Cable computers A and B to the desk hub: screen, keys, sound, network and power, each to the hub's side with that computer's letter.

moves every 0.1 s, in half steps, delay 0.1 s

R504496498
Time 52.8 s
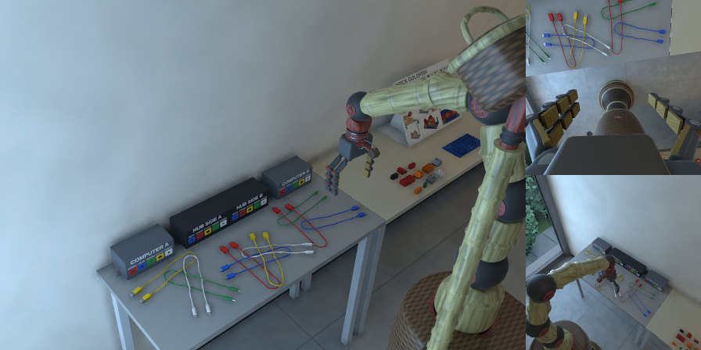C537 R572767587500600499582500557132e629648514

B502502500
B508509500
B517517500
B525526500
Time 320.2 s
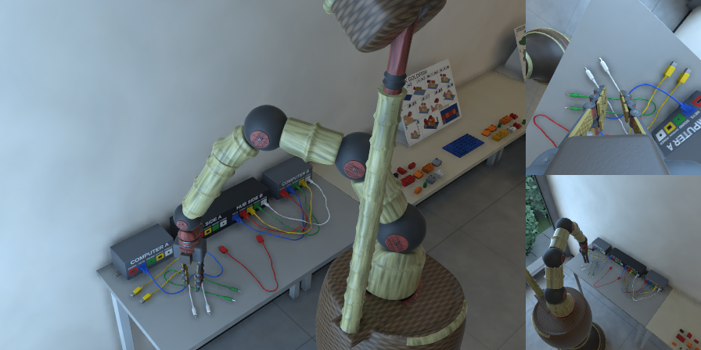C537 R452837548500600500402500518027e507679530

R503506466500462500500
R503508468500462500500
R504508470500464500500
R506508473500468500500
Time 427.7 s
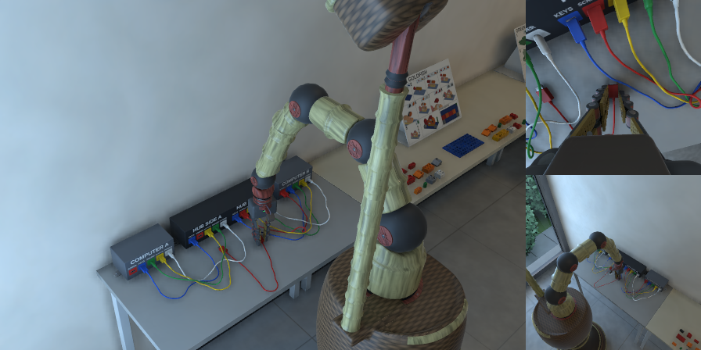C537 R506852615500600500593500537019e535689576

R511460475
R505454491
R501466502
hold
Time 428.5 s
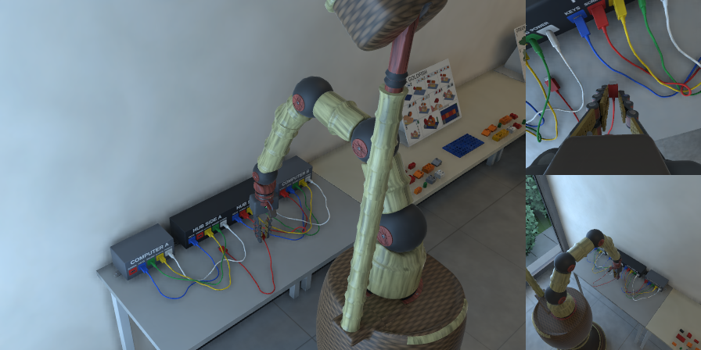C537 R508844612500600500593500537019e537682572

R501450487
R491424474
R484412459499502498500
R479402457499510498500
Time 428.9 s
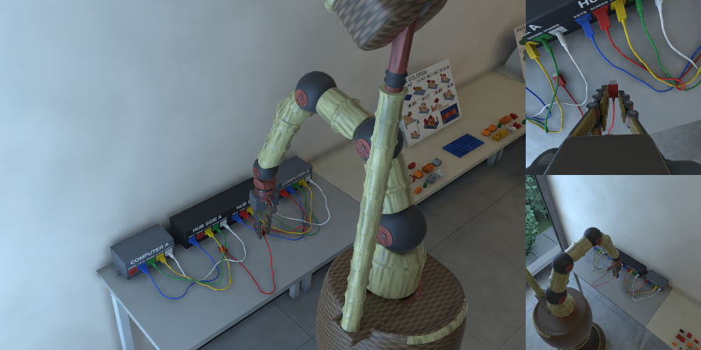C537 R507837609500600500593500537019e539675568

R482396460497520499500
R486396467498530501500
R491398474498536501500
R492400477498538501500
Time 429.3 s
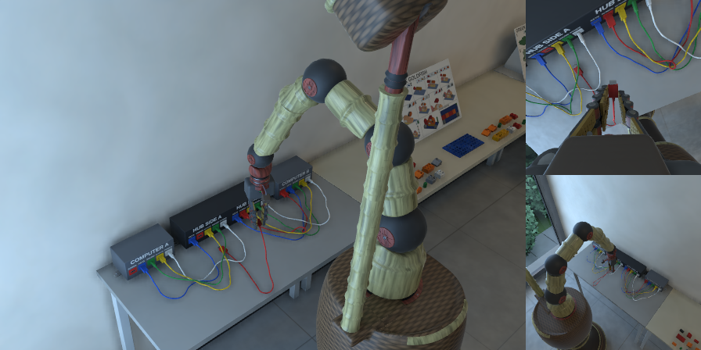C537 R503817601500600501597500526019e543660556

R492400477498540501500
R492398477498540501500
R491398475497540499500
R492398477499540498500
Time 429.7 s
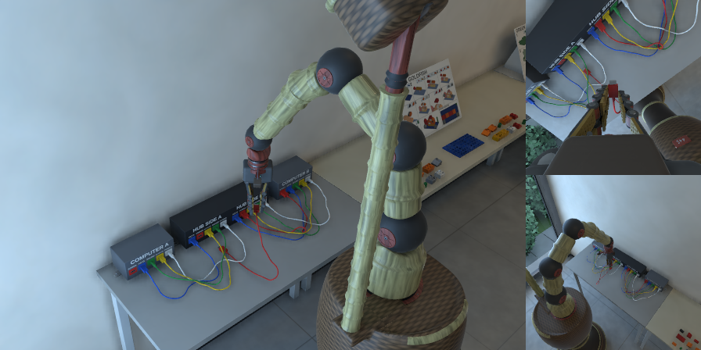C537 R501797596500600501600500499019e549648546

R492400477499540498500
R492400477498540501500
R492400477498540501500
R493398479498540501500
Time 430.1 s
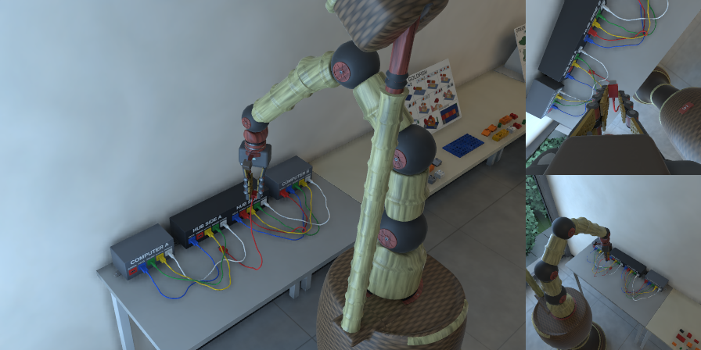C537 R499778591500600500596500472019e556639536

R492400477500538500500
R492400477500538500500
R492400477500540500500
R492398477498540501500
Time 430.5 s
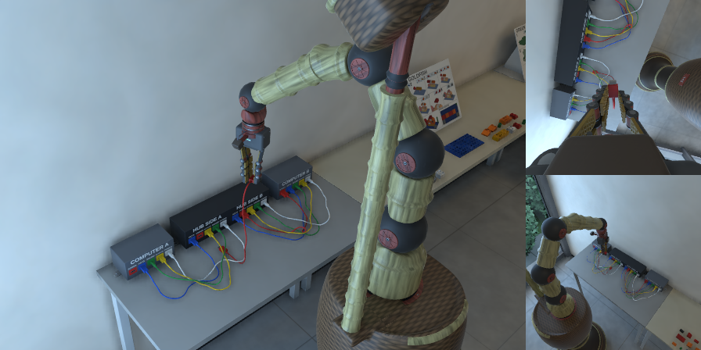C537 R497758587500600501585500448019e564633527

R492398477498538501500
R493398479498538501500
R493402479498540501500
R493406479498538501500
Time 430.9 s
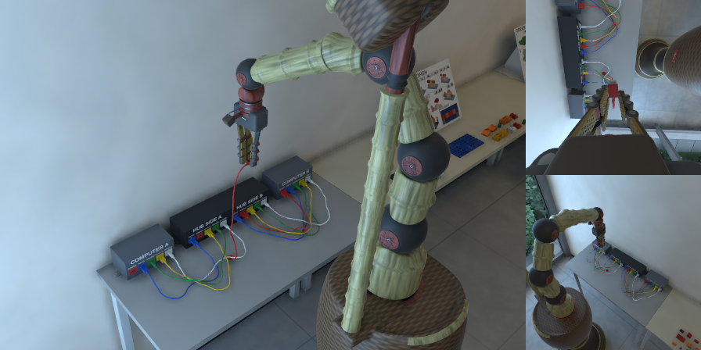C537 R495739583500600500568500427019e570629520

R493412479500534500500
R495426483500528500500
R496444486500522500500
R501468493
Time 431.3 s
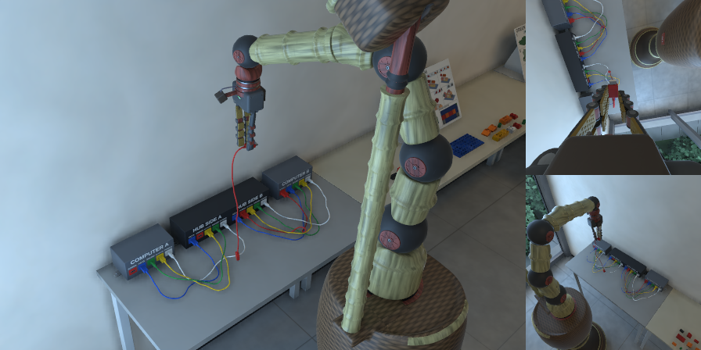C537 R493721579500600501548501412019e574626516

hold
hold
hold
hold
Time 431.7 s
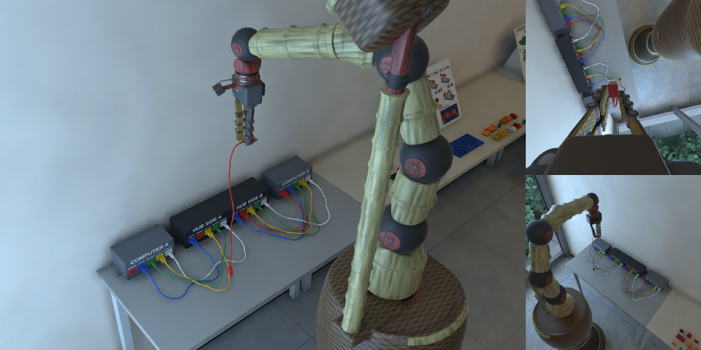C537 R492718578500600500544500410019e574626515

hold
hold
R505496498
hold
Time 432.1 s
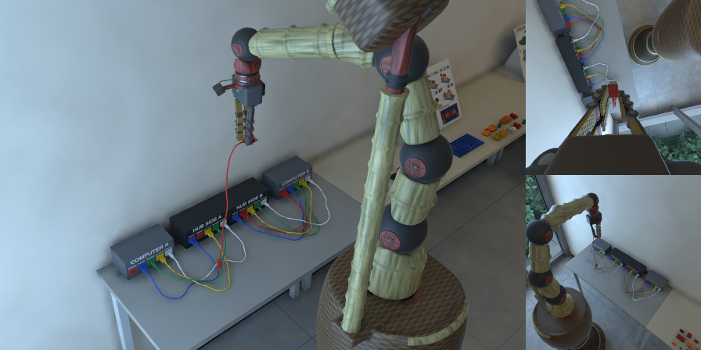C537 R492718578500600500544500410019e575626515

hold
hold
hold
hold
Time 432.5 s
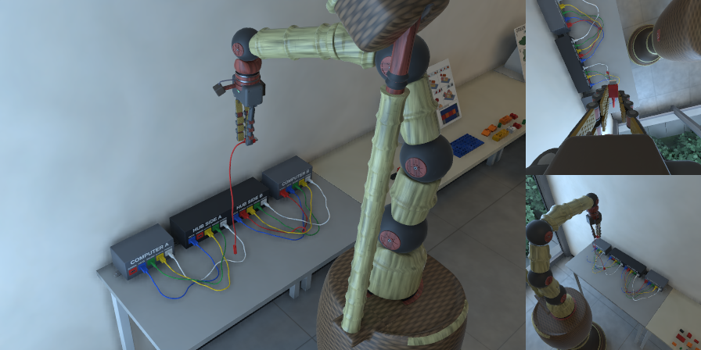C537 R492718578500600500544500410019e575626515

hold
hold
hold
hold
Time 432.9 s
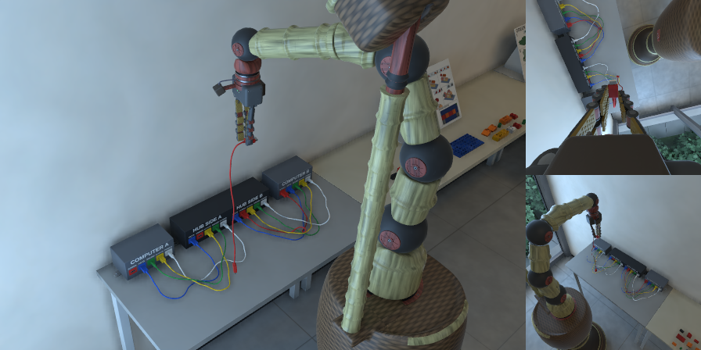C537 R492718578500600500544500410019e575626515

hold
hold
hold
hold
